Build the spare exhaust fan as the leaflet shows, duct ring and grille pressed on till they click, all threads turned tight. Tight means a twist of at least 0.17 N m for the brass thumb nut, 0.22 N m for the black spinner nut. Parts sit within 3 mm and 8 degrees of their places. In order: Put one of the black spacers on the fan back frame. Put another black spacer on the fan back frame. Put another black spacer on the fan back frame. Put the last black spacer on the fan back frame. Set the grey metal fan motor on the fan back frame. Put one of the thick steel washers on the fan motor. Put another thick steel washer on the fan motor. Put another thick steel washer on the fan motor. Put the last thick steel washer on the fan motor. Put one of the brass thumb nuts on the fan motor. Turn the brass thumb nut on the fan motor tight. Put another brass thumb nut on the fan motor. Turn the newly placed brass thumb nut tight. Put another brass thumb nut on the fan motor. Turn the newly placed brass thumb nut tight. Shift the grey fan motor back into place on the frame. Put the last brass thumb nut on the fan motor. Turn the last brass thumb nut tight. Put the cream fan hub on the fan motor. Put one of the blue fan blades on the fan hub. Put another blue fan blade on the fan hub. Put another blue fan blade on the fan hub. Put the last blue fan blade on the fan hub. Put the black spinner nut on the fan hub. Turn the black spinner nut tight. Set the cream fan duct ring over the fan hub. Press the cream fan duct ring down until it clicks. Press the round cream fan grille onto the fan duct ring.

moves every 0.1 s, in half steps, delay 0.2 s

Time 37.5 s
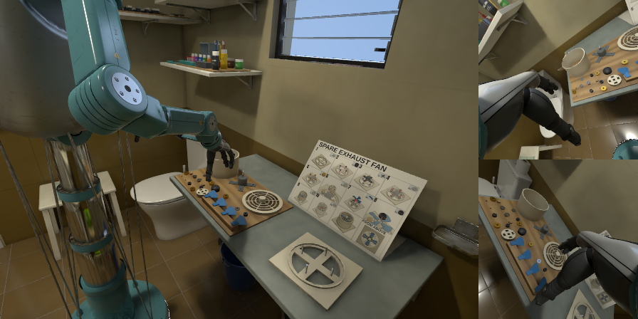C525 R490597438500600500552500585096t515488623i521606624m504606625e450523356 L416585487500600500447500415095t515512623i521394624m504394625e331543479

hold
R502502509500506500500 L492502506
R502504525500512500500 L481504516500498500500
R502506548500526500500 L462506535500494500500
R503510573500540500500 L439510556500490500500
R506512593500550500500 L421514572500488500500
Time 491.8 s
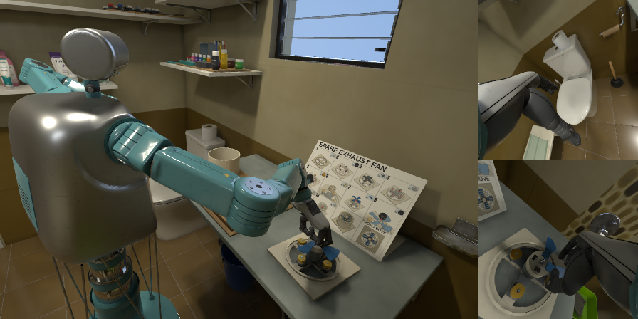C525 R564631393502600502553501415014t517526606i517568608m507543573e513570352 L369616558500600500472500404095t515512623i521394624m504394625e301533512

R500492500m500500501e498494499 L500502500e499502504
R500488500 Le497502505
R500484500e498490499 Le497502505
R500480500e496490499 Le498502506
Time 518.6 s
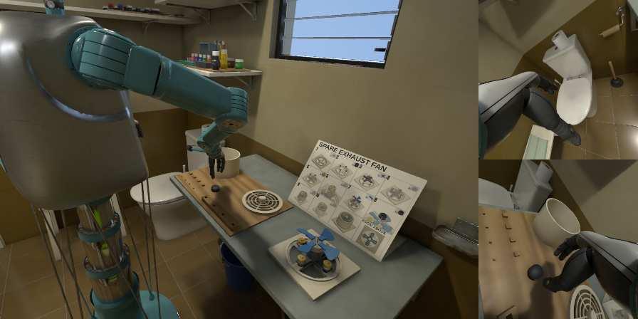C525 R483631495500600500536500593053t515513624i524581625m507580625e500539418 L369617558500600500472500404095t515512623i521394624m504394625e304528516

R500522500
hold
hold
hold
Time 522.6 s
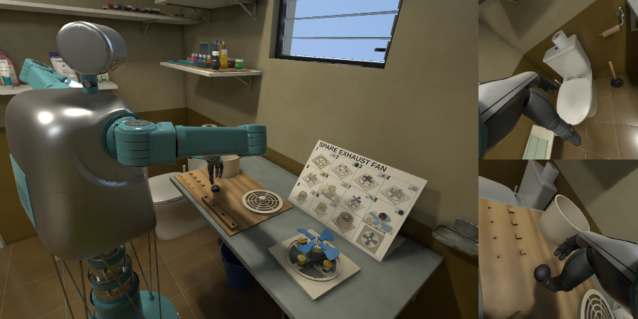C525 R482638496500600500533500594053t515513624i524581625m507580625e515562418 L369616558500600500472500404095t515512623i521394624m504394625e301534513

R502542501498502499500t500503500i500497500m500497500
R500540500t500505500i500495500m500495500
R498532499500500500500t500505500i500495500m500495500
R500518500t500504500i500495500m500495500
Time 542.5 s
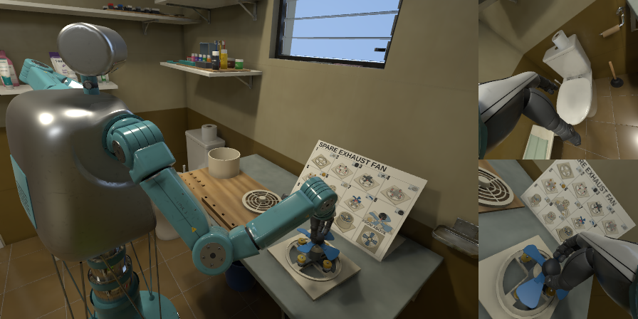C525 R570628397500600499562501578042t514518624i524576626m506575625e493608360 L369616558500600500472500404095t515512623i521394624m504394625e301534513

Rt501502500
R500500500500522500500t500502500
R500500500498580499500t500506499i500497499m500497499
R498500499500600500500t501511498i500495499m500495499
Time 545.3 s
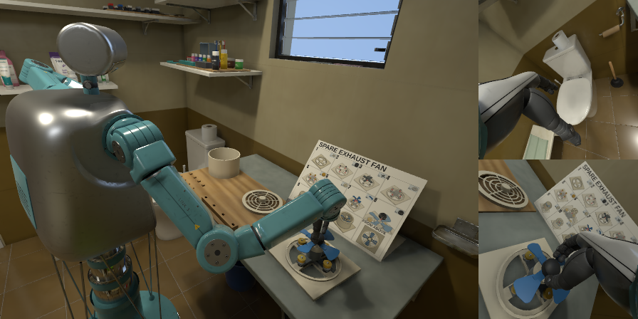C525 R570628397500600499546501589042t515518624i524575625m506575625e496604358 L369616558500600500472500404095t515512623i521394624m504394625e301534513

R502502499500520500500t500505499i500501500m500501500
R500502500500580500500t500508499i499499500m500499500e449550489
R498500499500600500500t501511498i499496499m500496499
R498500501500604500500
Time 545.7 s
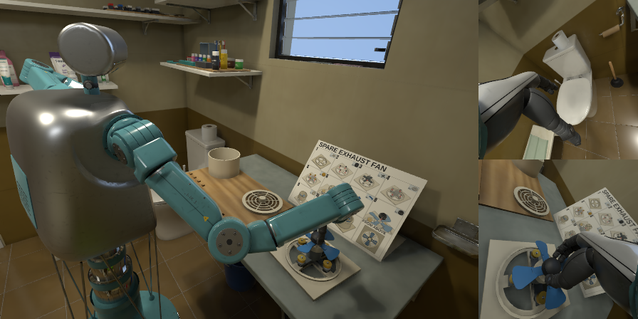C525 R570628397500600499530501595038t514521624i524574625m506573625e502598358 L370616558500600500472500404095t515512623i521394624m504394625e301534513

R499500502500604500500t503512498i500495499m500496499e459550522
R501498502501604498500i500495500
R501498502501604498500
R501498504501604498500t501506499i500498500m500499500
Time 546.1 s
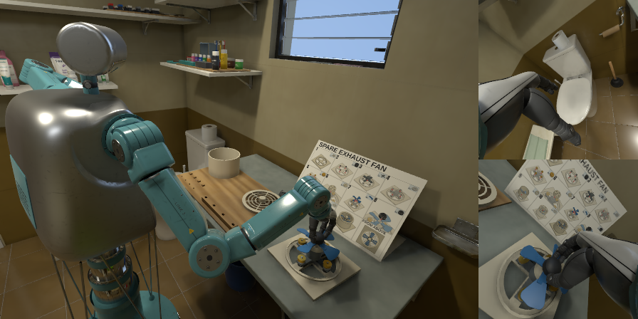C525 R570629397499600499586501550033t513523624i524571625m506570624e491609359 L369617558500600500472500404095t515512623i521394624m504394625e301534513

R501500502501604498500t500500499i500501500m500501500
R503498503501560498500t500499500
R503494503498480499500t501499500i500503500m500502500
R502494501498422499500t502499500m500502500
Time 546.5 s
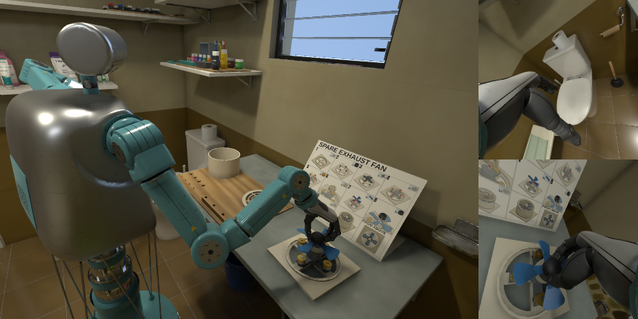C525 R570629397499600501598501482035t512521624i524571625m506571624e489615370 L369616558500600500472500404095t515512623i521394624m504394625e301534513

R501496498500402500500i500500499
R500498500500398500500
R500498500500396500500e521464460
R500500500502398501500
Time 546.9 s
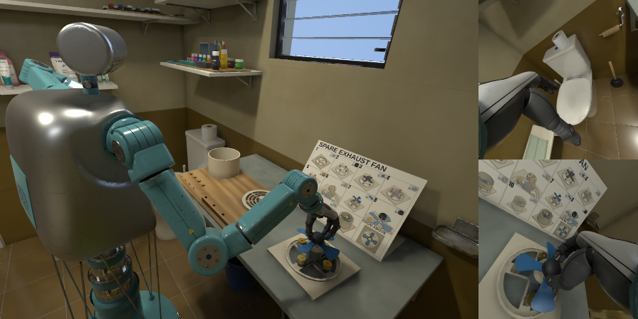C525 R570628397499600499594501534038t513520624i524573625m506573624e489612363 L369616558500600500472500404095t515512623i521394624m504394625e301534513

R502500501502398501500
R502500501502398501500t501500501i500502502m500501501
R500502500502398501500t502504500i500501501m500499500
R500504500502442499500t502509499i500498500m500497500
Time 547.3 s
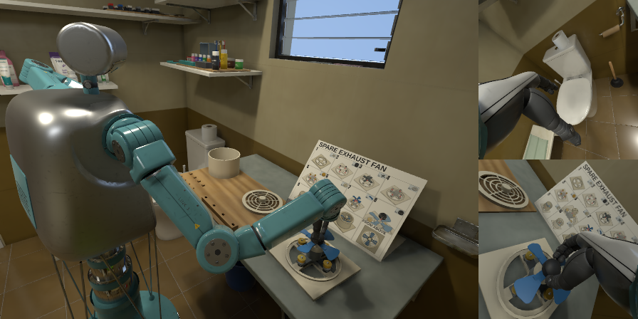C525 R570628397499600499546501589038t514519624i524572624m506573624e496603357 L369616558500600500472500404095t515512623i521394624m504394625e301534513

R501502498501522498500t501513498i499495499m500495499
R500502500500580500500e449552489
R499500502500600500500t501512498i500496499m500496499
R499500502500604500500i500495499
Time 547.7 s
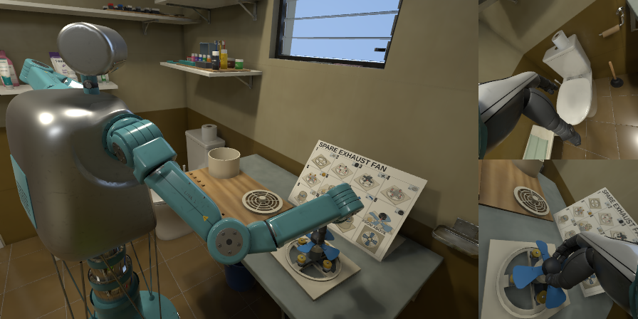C525 R570628397500600499530501595034t514522624i523572625m506571625e502597357 L370616558500600500471500404095t515512623i521394624m504394625e301534513

R499500502501604498500t503512498e457550520
R501500502501604498500
R501500502501606498500
R501500502501606498500t502506499i500498500m500498500
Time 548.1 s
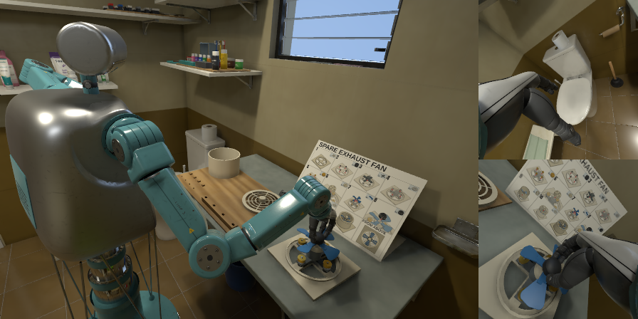C525 R570629397499600499586501551033t513522624i524571625m507570624e491608357 L369617558500600500472500404095t515512623i521394624m504394625e301534513

R501500502501604498500t499500500i500501500m500501500
R501498502t500499500
R501496502501482498500t501499500i500502500m500502500
R502494501501424498500t502499500i500503500m500502500
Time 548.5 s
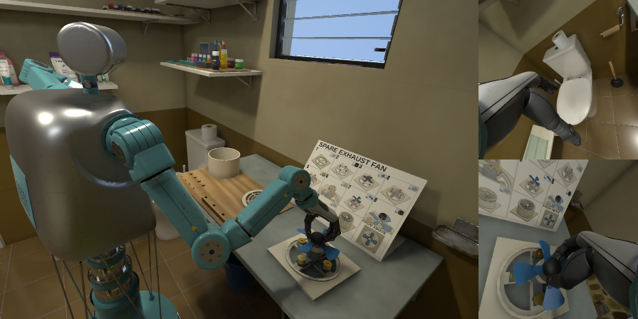C525 R570629397498600500598502483035t512521624i524571625m507571625e490614369 L369616558500600500472500404095t515512623i521394624m504394625e301534513

R501494498501402498500t501499500i500502500m500502500
R501498498501398498500
R501498498501398498500m500502500e517466459
R501498498502398499500t501499500i500501500
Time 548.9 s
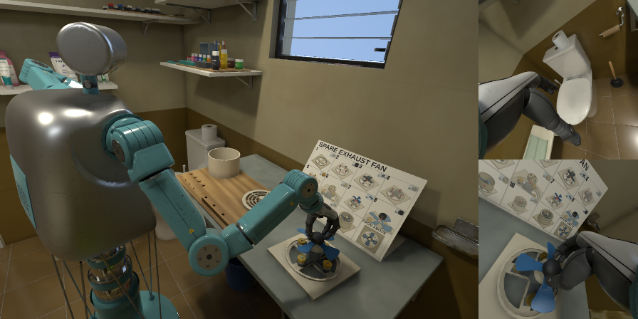C525 R570628397499600499594501534039t513519624i524574625m507573625e490611362 L369616558500600500472500404095t515512623i521394624m504394625e301534513

R502498501502398501500
R502500501502398501500t502501500i500500501m500499501
R500502500500398500500t501505499i500499500m500499500
R498502499502444499500t501503500i500499500
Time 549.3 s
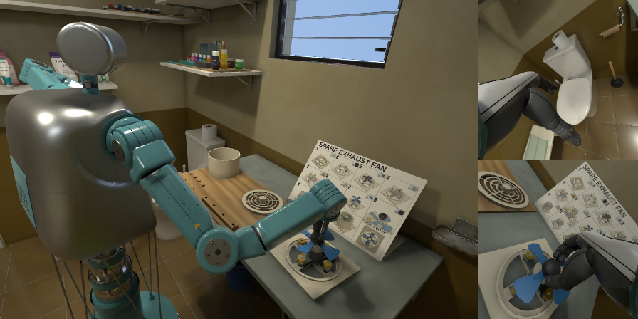C525 R570628397499600499546501589041t514518624i524574625m507575625e496603355 L369616558500600500472500404095t515512623i521394624m504394625e301534513

R500502500501522498500t500502500m500499500e485518496
R500504500500578500500t500506500i500498500m500497500
R500502500500600500500t501510498i499496499m500495499
R500500500500604500500t501511498i499495500e448552503
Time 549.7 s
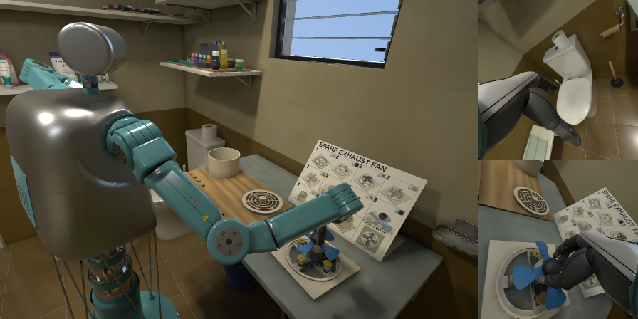C525 R570629397500600499530501595039t515519624i524573625m507574625e502597356 L369616558500600500472500404095t515512623i521394624m504394625e301534513

R500498500501604498500t502512498i499495500m500495499
R499498502501602498500t502511498
R501498502500602500500i500495499m500495499
R501498502500602500500t501505499i500498499m500497499
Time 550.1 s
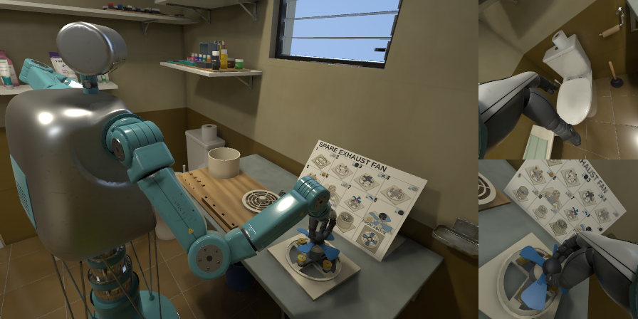C525 R570629397499600500587501550034t514523624i523571625m507571625e491607356 L369616558500600500472500404095t515512623i521394624m504394625e301534513

R501498502498604499500t501500500i500501500m500500499
R501498502499582498500t501499500m500502500
R499498502499542498500t501499500i500502500m500502500
R500498500t501499500i500503500m500503500
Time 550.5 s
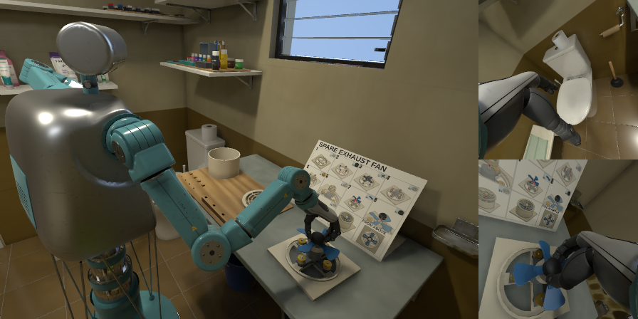C525 R570629397499600500598501480036t513521624i524571625m507572625e490613367 L369616558500600500472500404095t515512623i521394624m504394625e301534513

Rm500502500
Rt500499500
R500500500500492500500
R500498500499458502500
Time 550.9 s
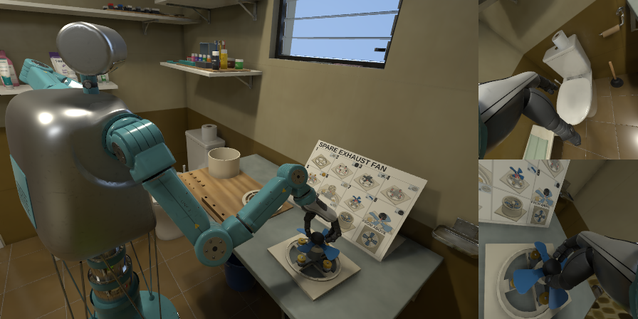C525 R570628397500600500595500470040t514519624i523574625m507574625e491614371 L369616558500600500472500404095t515512623i521394624m504394625e301534513

R501496498499422502500i500501500
R501496498500402500500t501499500m500501500
R500498500502398501500e500476444
R500498500502398501500
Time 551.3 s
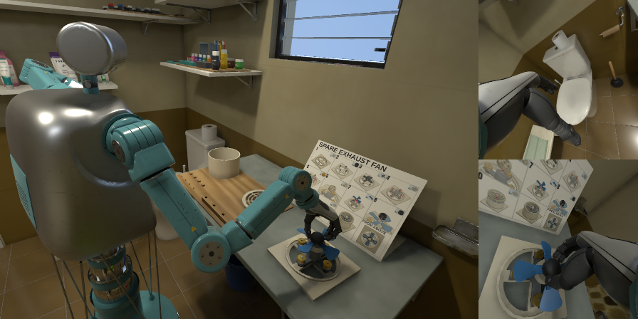C525 R570628397499600499600501507041t514519624i523575625m507575625e490612365 L369616558500600500472500404095t515512623i521394624m504394625e301534513

R502498501502398501500
R500498500502398499500
R500500500502398499500t500503500i500498500m500498500e548452498
R500504500500398500500t500505500i500496500m500496500
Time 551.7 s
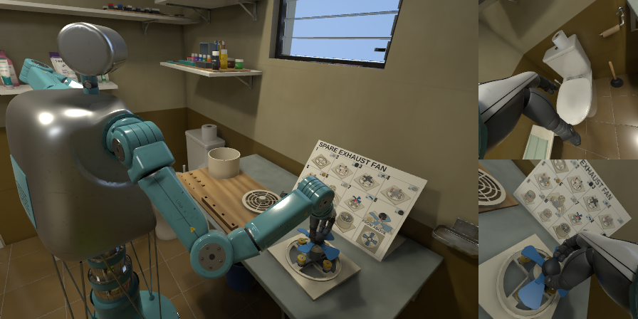C525 R570628397499600499569501572042t515518624i523575625m507575625e493605355 L369616558500600500472500404095t515512623i521394624m504394625e301534513

R502504501500412500500t500501500i500499500m500499500
R500502500502480501500t500503500i500499500m499500500
R500500500500554500500t501507499i500498500m499499500
R498502499500594500500t501512498i500496499m500496499e443554481
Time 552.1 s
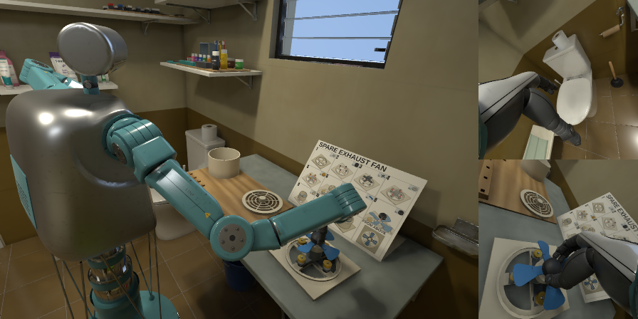C525 R570628397500600499512501599038t515520624i523573625m507573625e503595356 L369616558500600500472500404095t515512623i521394624m504394625e301534513

R500500500501602498500
R499500502501604498500t502512498i500495499m500495499
R501498502501604498500e467544524
R501498502501604498500
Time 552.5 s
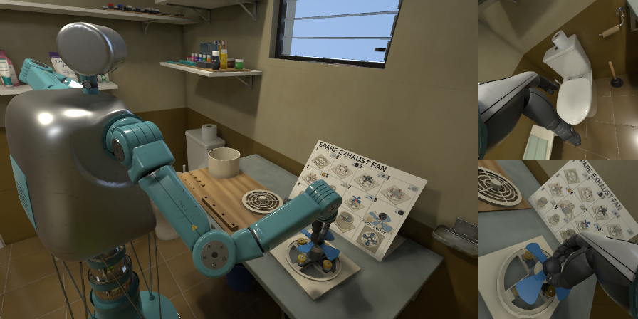C525 R570629397499600499569501572033t514523624i524571625m506571624e494603353 L369616558500600500472500404095t515512623i521394624m504394625e301534513

R501498502501602498500t502508499i499497500m500498500
R501498502501602498500t501503500i500499500m500499500
R502498501501590498500t500499500i500501500m500501500
R502496501500522500500i500502500m500502500
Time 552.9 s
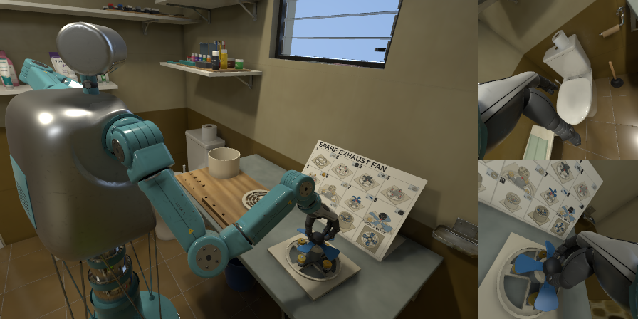C525 R570629397499600500600501507033t513523624i524571625m506570625e489611360 L369616558500600500472500404095t515512623i521394624m504394625e301534513

R501494502498448499500t501499500i500503500m500502500
R502494501498408499500t501499500m500502500
R501498498500398500500
R501500498502398501500
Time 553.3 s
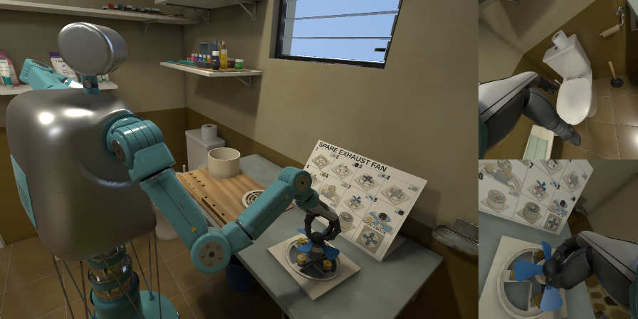C525 R570628397499600499600501507038t513520624i524573625m506573625e490612363 L369617558500600500472500404095t515512623i521394624m504394625e301534513

R502498501502398499500
R502498501502398499500e537458485
R500500500502398501500t502503500i500498500m500498500
R500502500500398500500t502504500i500499500m500499500
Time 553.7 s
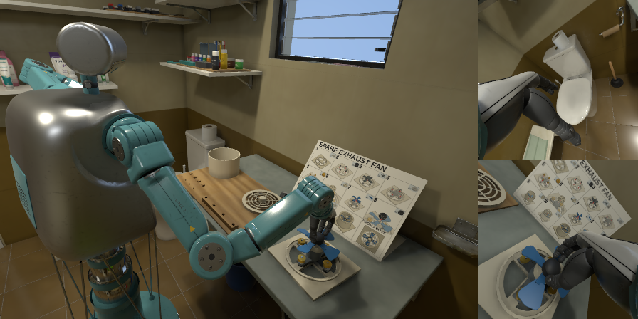C525 R570628397500600499569501572039t513520624i524574625m506574625e492604353 L369616558500600500472500404095t515512623i521394624m504394625e301534513

R500502500500412500500t502508499i499498500m500498500
R502502501502480501500t500512498i499496500m500497499
R502504501500554500500t500512497i499496499m500496499e464532486
R500504500500594500500t500513497i500495499m500496499
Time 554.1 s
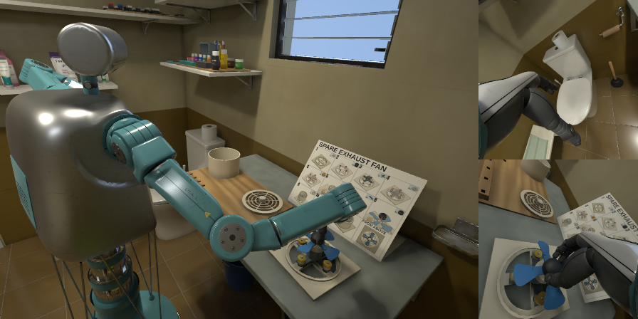C525 R570628397500600499513501599036t516521624i524572625m506572625e503594355 L369616558500600500472500404095t515512623i521394624m504394625e301534513

R500502500501604498500m500496499
R501502502501604498500e453550504
R501502502500604500500t502512498
R502502501500606500500
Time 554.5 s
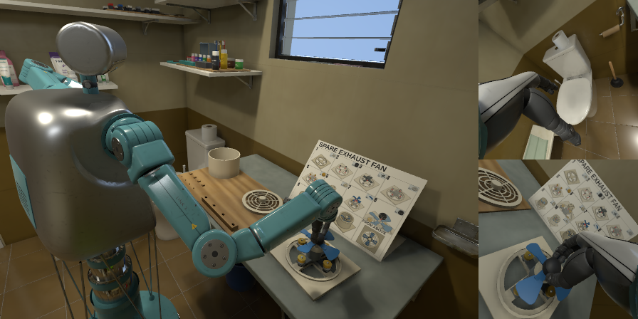C525 R570628397499600499569501573033t515523624i524571625m506571624e494601352 L369617558500600500472500404095t515512623i521394624m504394625e301534513

R502502501501606498500t502509499i499497500m500497500
R502502501501604498500t501503500i500499500m500499500
R502500501501590498500t500499500i500501500m500501500
R502498501499524498500i500502500m500502500
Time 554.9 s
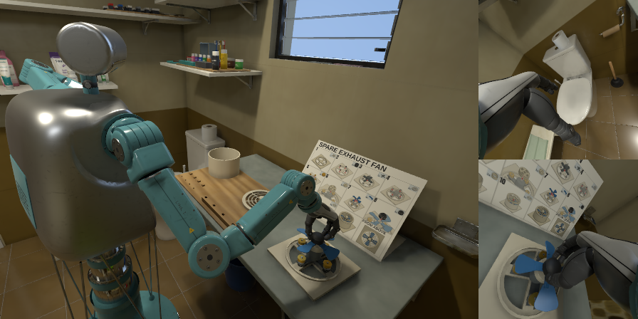C525 R570628397499600500600501507034t515522624i524571625m506571625e490609358 L369616558500600500472500404095t515512623i521394624m504394625e301534513

R502496501499448498500t500499500i500503500m500502500
R501496498500408500500t500499500m500502500
R501496498500400500500
R502498501502398499500e509468459
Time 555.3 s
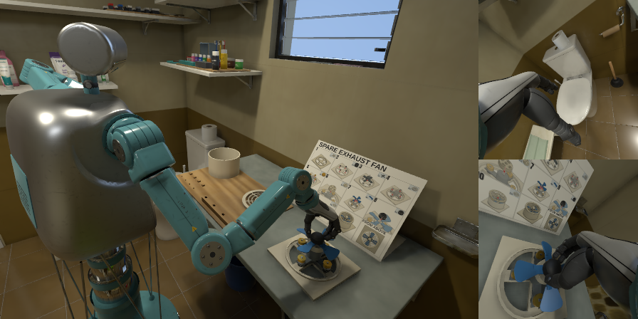C525 R570628397499600499600501508039t515519625i524573625m506573625e491610361 L369617558500600500472500404095t515512623i521394624m504394625e301534513

R502498501502398499500t500499500i500501500m500501500
R500498500502398499500m500501500
R500498500502400501500t500501500i500498500m500498500
R500502500500398500500t501504499i499499500m500499500e556450521
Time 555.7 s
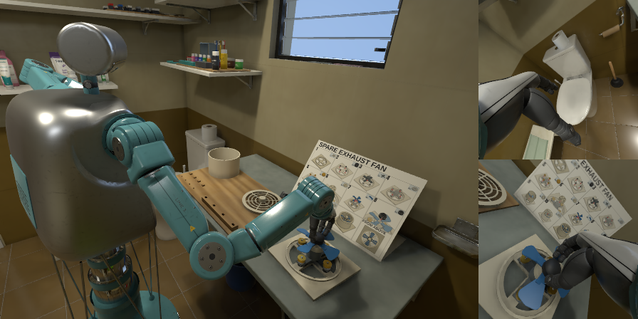C525 R570628397499600499569501573041t515519625i524575625m506574625e493603352 L369616558500600500472500404095t515512623i521394624m504394625e301534513

R502504501501412498500t501508499i499497500m500498500
R502504501502480499500t500502500
R500502500500554500500t499502500i500499500
R498502499500594500500t500507499i500498500m500498500
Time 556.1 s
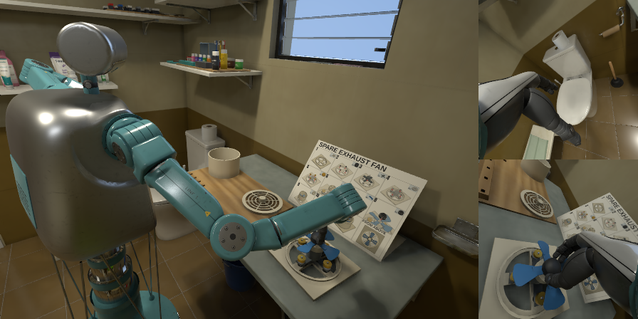C525 R570628397500600500512500599037t516521624i523573625m506573625e503593354 L369616558500600500472500404095t515512623i521394624m504394625e301534513

R500500500500602500500t501511498i500496499m500496499
R500500500500602500500t501511498e456546503
R499498502501602498500t502512498i500495499m500495499
R501498502501604498500
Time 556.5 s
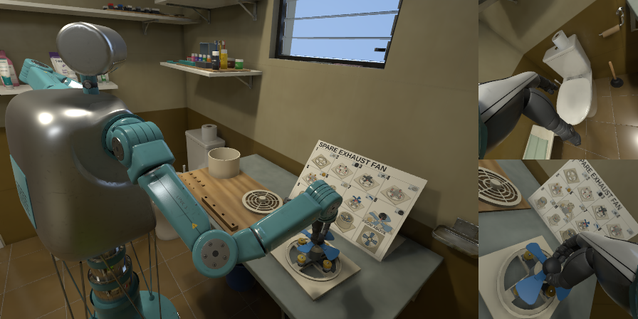C525 R570629397499600499569501572033t514523624i524571625m506571625e495600350 L369616558500600500472500404095t515512623i521394624m504394625e301534513

R501498502501604498500t502508499i499496500m500497500
R501498502501602498500t501503500i500499500m500499500
R501498502498596499500t500499500i500501500m500501500
R501498502498562499500i500502500m500502500
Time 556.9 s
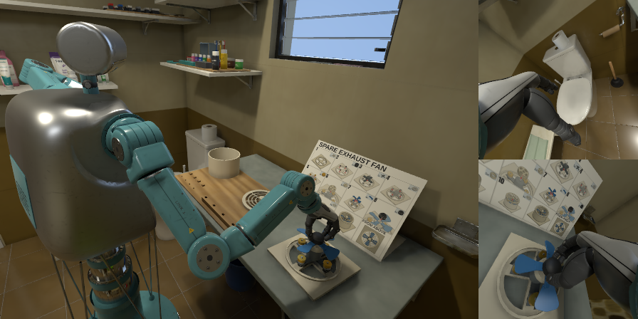C525 R570629397499600500600501506033t513523624i524571625m506570625e490608356 L369616558500600500472500404095t515512623i521394624m504394625e301534513

Rt501499500i500503500m500503500
Rt502499500
hold
hold
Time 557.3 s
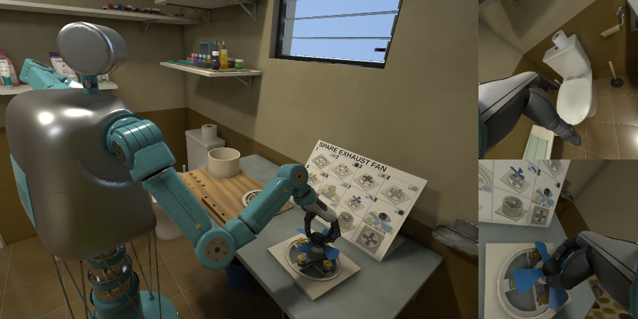C525 R570629397500600500595500470038t512520624i524573625m506573625e492611365 L369616558500600500472500404095t515512623i521394624m504394625e301534513

R502498501500460500500
R500496500500418500500t501500499
R501496498500400500500t501501499
R501498498500398500500m500501500
R500500500500398500500t500499501i500501500e509466459
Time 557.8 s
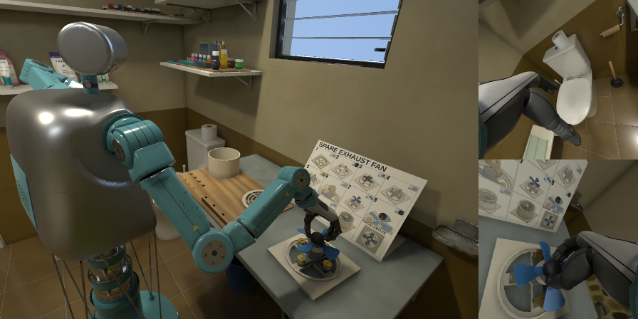C525 R570628397499600500600501498040t514519624i524574625m506573625e491609359 L369617558500600500472500404095t515512623i521394624m504394625e301534513

R500498500502398501500m500501500
R501498498502396501500
R502498499502396499500t501503500i500498500m500497500
R502502501502398501500i500499500m500499500e555454525
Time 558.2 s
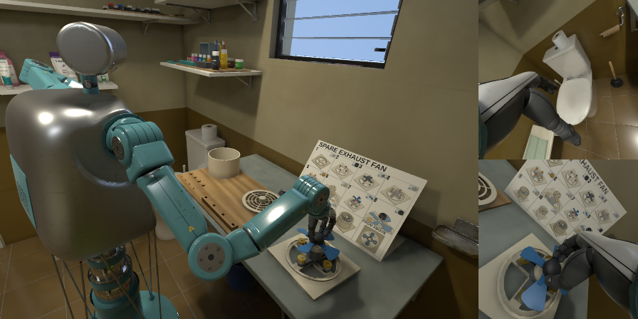C525 R570628397499600499576501565041t514518624i524575625m506574625e493602350 L369617558500600500472500404095t515512623i521394624m504394625e301534513

R500504500502412501500t501507499i499497500m500497500
R500502500500480500500t501511498i499496499m500496499
R500502500498556499500t501512498i499495500
R498500499500594500500t500512498i500495500m500496499
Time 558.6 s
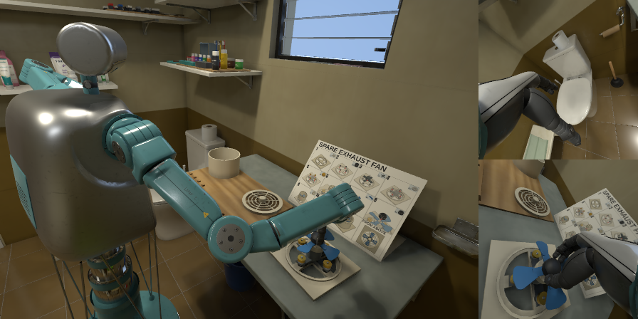C525 R570629397500600500515500599038t515520624i524573625m506573625e503592354 L369617558500600500472500404095t515512623i521394624m504394625e301534513

R499500502501602498500t502512498i500495499m500496499
R501500502501604498500i500494499m500495499e455546498
R499500502501606498500t503510498i499496499m500496499
R500500500501606498500t503508499i499498500m500498500
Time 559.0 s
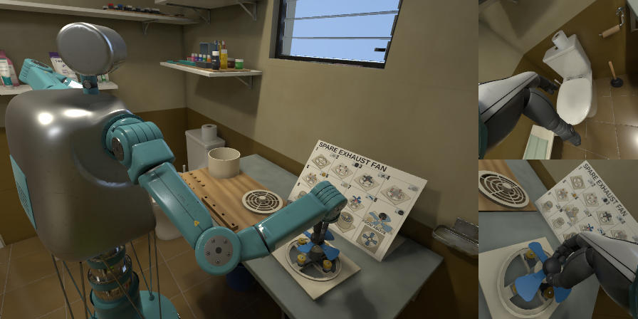C525 R570629397499600499562502579033t514523624i524571625m507570625e495598348 L369616558500600500472500404095t515512623i521394624m504394625e301534513

R501500502501604498500t503505499i500498500m500499500
R501500502501604498500t501502500i500499500
R501498502501592496500t499500500i501500500m500500499
R501496502501522496500t500499500i500501500m500501500
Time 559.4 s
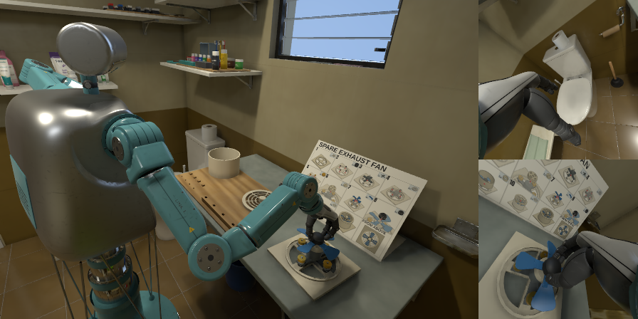C525 R570629397498600499599502516033t514522624i523571625m507570625e491606354 L369616558500600500472500404095t515512623i521394624m504394625e301534513

R502496501501448498500t501499500i500502500m500502500
R501496498500408500500t502498500i500503500m500503500
R501496498500400500500i500503500m500503500
R500498500501398498500t500498500e506468462
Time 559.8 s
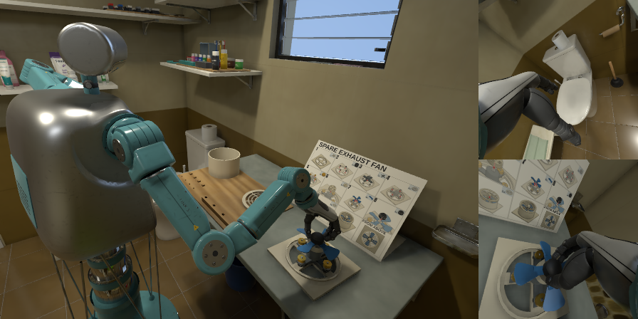C525 R570629397499600500600501499037t513520624i524572625m507572625e492608357 L369617558500600500472500404095t515512623i521394624m504394625e301534513

R500498500502398499500t500499500
R500498500502398501500i500501500m500501500
R502498501502400501500t501504500i500497500m500498500
R502502501500398500500i500498500m500499500e554456529
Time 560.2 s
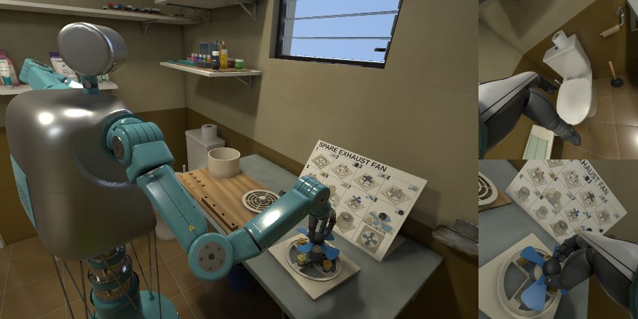C525 R570628397499600499575501566042t514518624i524574625m507574625e493600348 L369617558500600500472500404095t515512623i521394624m504394625e301534513

R500504500502412499500t502507499i500497500m500497500
R500502500502480499500t501511498i499496499m500496499
R500502500500554500500t501512498i499495499m500496499
R498502501498594499500t501512498i499495499m500496499
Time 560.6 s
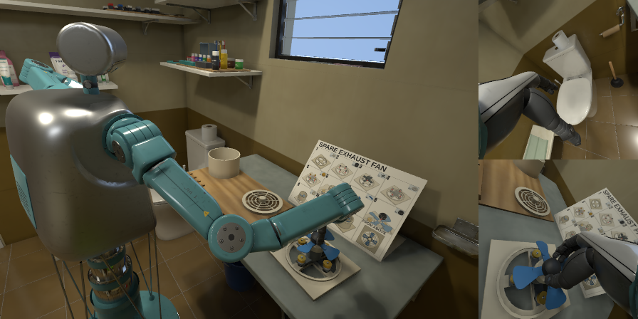C525 R570629397500600500515500599038t515520624i524572625m506573625e503591352 L369616558500600500472500404095t515512623i521394624m504394625e301534513

R499500502500604500500t502512498i500495499
R499500502501604498500m500496499e456542494
R499500502501604498500
R499500502501604498500
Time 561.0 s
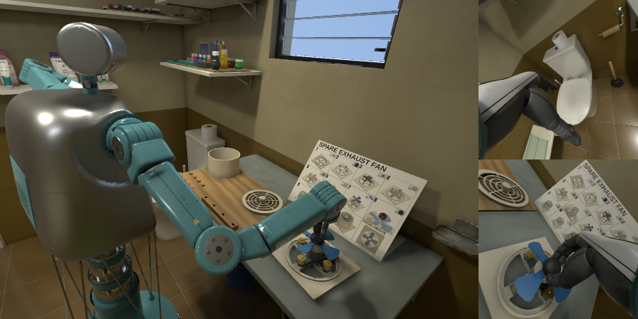C525 R570629397499600499562501578033t514522624i524571625m506570624e495597347 L369616558500600500472500404095t515512623i521394624m504394625e301534513

R501500502501604498500t503509499i499497500m500498500
R501500502501604498500t501503500i500499500m500499500
R501498502501592498500t500499500i500501500m500501500
R501496502501522498500t500499500i500502500m500502500
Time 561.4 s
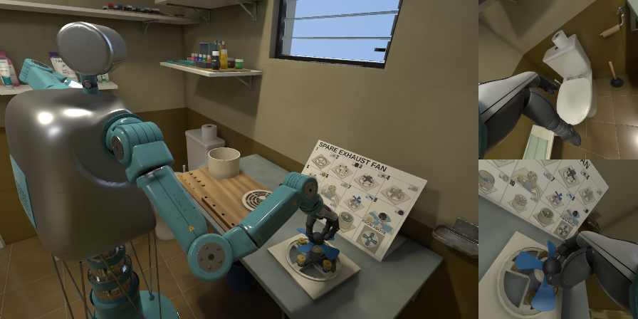C525 R570629397498600499599502516033t514522624i524571625m507570624e491604352 L369616558500600500472500404095t515512623i521394624m504394625e301534513

R501496502501448498500t501499500i500502500m500502500
R501496498501408498500t501499500i500503500m500503500
R501496498501400498500t501499500i500502500
R500496500501398498500m500501500
